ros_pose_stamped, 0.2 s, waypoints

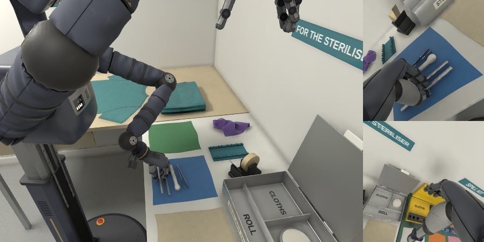R 596 -189 1512, 0 0 -100, 100 0 0, 96, tips 15 -12 123, 21 106 124, 4 106 125, -13 107 122, -28 104 102. L 357 14 867, 0 0 -100, -99 -16 0, 3, tips 16 -36 125, 21 -55 126, 5 -54 126, -12 -51 121, -27 -51 109. Base. Camera 496 -663 1611, -6 83 -56, 100 6 -1
right_pose: {position: {x: 0.5959, y: -0.1886, z: 1.5124}, orientation: {x: -0.707, y: -0.707, z: 0.000, w: 0.001}}
right_gripper: {position: 0.0960}
right_thumb: {thumb_x: 0.0149, thumb_y: -0.0121, thumb_z: 0.1231}
right_index: {index_x: 0.0211, index_y: 0.1056, index_z: 0.1242}
right_middle: {middle_x: 0.0039, middle_y: 0.1063, middle_z: 0.1253}
right_ring: {ring_x: -0.0126, ring_y: 0.1067, ring_z: 0.1216}
right_little: {little_x: -0.0282, little_y: 0.1044, little_z: 0.1022}
left_pose: {position: {x: 0.3568, y: 0.0140, z: 0.8671}, orientation: {x: 0.762, y: -0.647, z: 0.001, w: 0.000}}
left_gripper: {position: 0.0032}
left_thumb: {thumb_x: 0.0159, thumb_y: -0.0361, thumb_z: 0.1246}
left_index: {index_x: 0.0206, index_y: -0.0548, index_z: 0.1256}
left_middle: {middle_x: 0.0045, middle_y: -0.0538, middle_z: 0.1256}
left_ring: {ring_x: -0.0120, ring_y: -0.0512, ring_z: 0.1212}
left_little: {little_x: -0.0273, little_y: -0.0507, little_z: 0.1088}
base: {forward: 0.0000, left: 0.0000, turn_left: 0.000}

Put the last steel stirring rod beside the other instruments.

right_pose: {position: {x: 0.5960, y: -0.1883, z: 1.5123}, orientation: {x: -0.707, y: -0.707, z: 0.000, w: 0.001}}
right_thumb: {thumb_x: 0.0149, thumb_y: -0.0120, thumb_z: 0.1231}
left_pose: {position: {x: 0.3566, y: 0.0142, z: 0.8673}, orientation: {x: 0.762, y: -0.647, z: 0.001, w: 0.001}}
left_gripper: {position: 0.0000}
left_thumb: {thumb_x: 0.0159, thumb_y: -0.0421, thumb_z: 0.1226}
left_index: {index_x: 0.0206, index_y: -0.0508, index_z: 0.1241}
left_middle: {middle_x: 0.0045, middle_y: -0.0513, middle_z: 0.1241}
left_ring: {ring_x: -0.0120, ring_y: -0.0518, ring_z: 0.1212}
left_little: {little_x: -0.0270, little_y: -0.0514, little_z: 0.1088}
base: {forward: 0.0001, left: 0.0000, turn_left: 0.000}
